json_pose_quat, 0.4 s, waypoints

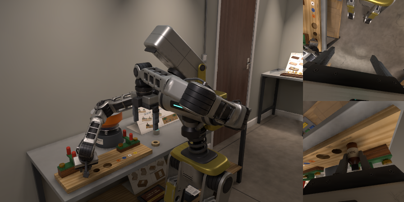R 404 -383 70, -16 -57 -81, 97 -26 -1, 32. L 276 -37 391, 0 0 -100, 0 100 0, 110. Base. Camera 841 655 773, -62 -72 -31, -75 66 -3
{"right": {"position": [0.404, -0.383, 0.070], "rotation": [0.187, 0.753, 0.580, -0.247], "gripper": 0.032}, "left": {"position": [0.276, -0.037, 0.391], "rotation": [0.000, 0.001, -1.000, 0.001], "gripper": 0.110}, "base": [0.000, 0.000, 0.000]}

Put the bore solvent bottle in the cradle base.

{"right": {"position": [0.404, -0.383, 0.058], "gripper": 0.022}}
